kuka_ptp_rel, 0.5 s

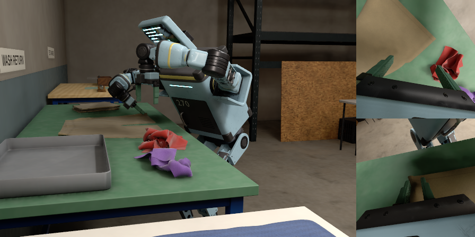R joints 103 96 -81 138 126 -99 67, 181 -339 27, -67 31 -67, 42 91 -1, 28. L joints 144 31 -90 99 -72 97 -110, 499 124 163, 0 0 -100, 0 100 0, 110. Torso joints 286. Base. Camera 1428 1330 339, -67 -72 -17, -74 68 1

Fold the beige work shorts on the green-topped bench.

R: PTP_REL {A1 0.13, A2 2.84, A3 0.70, A4 -0.22, A5 -0.17, A6 -1.34, A7 -2.69}
R: GRIP(52.3)
